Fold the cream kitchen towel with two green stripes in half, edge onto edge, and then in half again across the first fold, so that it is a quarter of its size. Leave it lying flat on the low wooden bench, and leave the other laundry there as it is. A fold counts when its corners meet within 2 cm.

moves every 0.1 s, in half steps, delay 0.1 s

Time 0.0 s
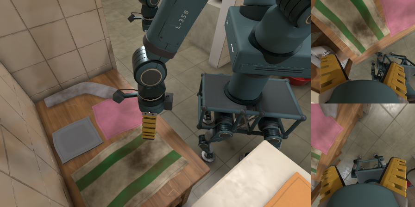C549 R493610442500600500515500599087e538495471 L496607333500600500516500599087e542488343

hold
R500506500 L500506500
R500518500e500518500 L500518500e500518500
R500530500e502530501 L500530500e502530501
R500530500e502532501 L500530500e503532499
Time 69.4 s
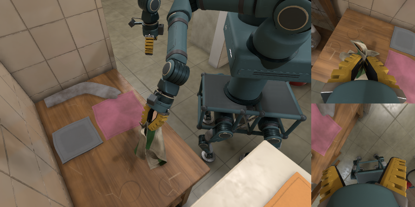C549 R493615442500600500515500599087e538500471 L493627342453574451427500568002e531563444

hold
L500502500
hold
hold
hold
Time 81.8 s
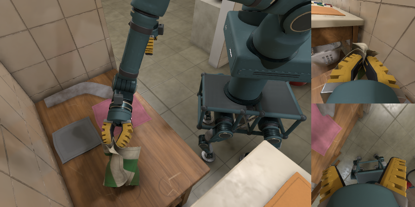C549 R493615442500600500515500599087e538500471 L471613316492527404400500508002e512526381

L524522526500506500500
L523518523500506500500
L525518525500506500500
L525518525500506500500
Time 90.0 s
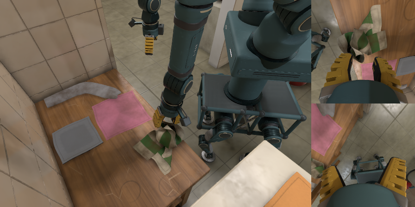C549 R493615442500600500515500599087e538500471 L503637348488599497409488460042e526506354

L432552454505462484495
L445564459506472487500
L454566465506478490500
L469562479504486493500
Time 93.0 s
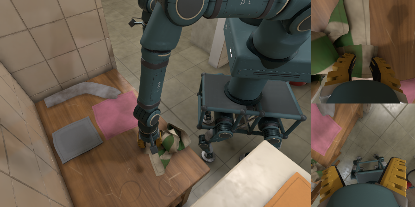C549 R493615442500600500515500599087e538500471 L491663345499600500400499501035e514534359

L523506531498556499500
L528506536499556497500
L532506540501556498500
L534506540501556498500
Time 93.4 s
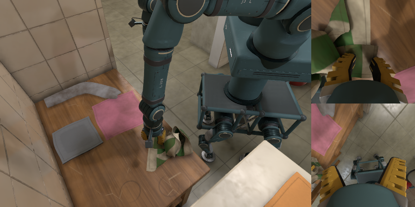C549 R493615442500600500515500599087e538500471 L495663350500600500406500535036e514532360

L534506540500556500500
L533506541500556500500
L534506540501554498500
L531506538501550498500
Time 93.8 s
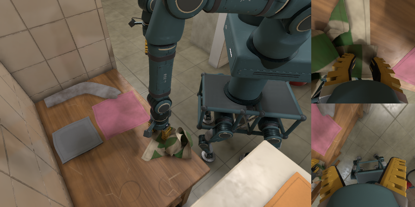C549 R493615442500600500515500599087e538500471 L502663359499600500430500572036e514530363

L522506525500534500500
L514506516500518500500
hold
hold
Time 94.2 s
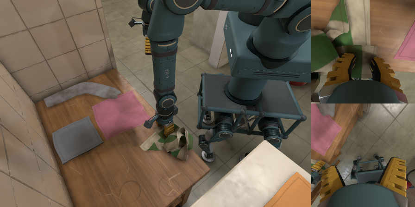C549 R493615442500600500515500599087e538500471 L506663363499600499446500584036e513530365

hold
L503492502
L503472502
L502446501
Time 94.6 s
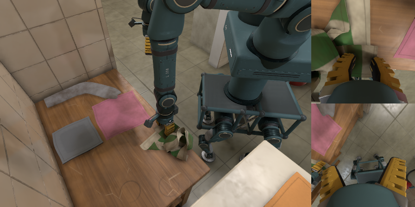C549 R493615442500600500515500599087e538500471 L506662363500600500446500584037e513529365

L502426501502496501504
L514428504506478509500
L529440506510458518510
L540462508511444523500
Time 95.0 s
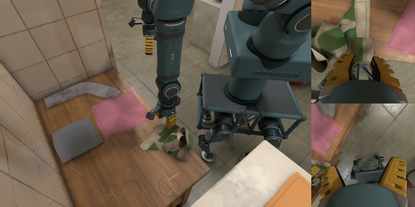C549 R493615442500600500515500599087e538500471 L508648364495600502438495578037e518517363

L541478509515436525512
L543488510516434528500
L542492507515434530503e537526408
L542496507512436531500e530542420
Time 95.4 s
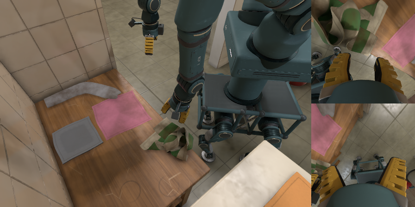C549 R493615442500600500515500599087e538500471 L518643366472596505411472537058e528515341

L540502503511438532500e524562426
L542510497506438536500
L540516492504440540503
L538528488497442543500
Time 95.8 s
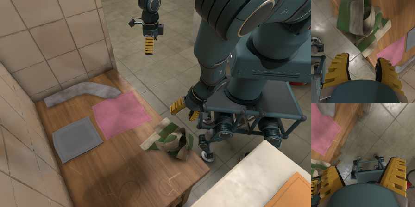C549 R493615442500600500515500599087e538500471 L526645365450586492414450496062e532532328

L535536481491444546500
L531540479487450544500
L523528486490466529500
L511514493494486513500
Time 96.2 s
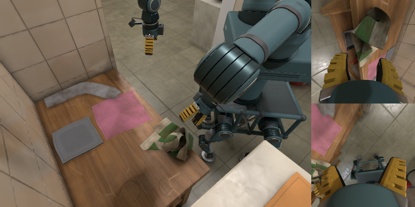C549 R493615442500600500515500599087e538500471 L533652362435569468436428473063e534561322

hold
L500502500499500502500
L500500500
hold
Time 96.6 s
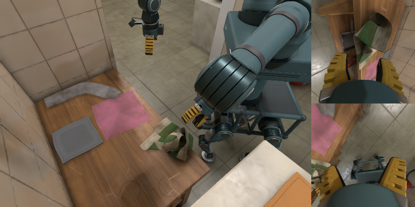C549 R493615442500600500515500599087e538500471 L533652362434567467438426473063e534563322

hold
hold
L498516496498496503500
L494532491498490508500
L491548488495486511500
